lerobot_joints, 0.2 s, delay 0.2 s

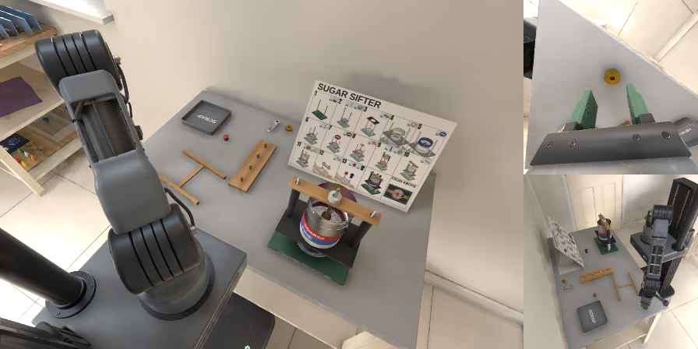R joints -56 49 92 0 40 -75, 339 412 67, 0 -1 -100, 74 67 -1, 48. Torso joints 509. Base. Camera -36 -217 741, 57 25 -78, 45 -89 5
{"j1.pos": -56.0, "j2.pos": 48.6, "j3.pos": 92.3, "j4.pos": -0.5, "j5.pos": 39.5, "j6.pos": -75.5, "grip.pos": 51, "t1.pos": 509.4, "forward.pos": 0.0, "left.pos": 0.0, "turn_left.pos": 0.0}

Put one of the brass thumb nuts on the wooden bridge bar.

{"j1.pos": -56.4, "j2.pos": 49.9, "j3.pos": 90.7, "j4.pos": -0.4, "j5.pos": 39.3, "j6.pos": -78.1, "grip.pos": 51, "t1.pos": 509.4, "forward.pos": 0.0, "left.pos": 0.0, "turn_left.pos": 0.0}
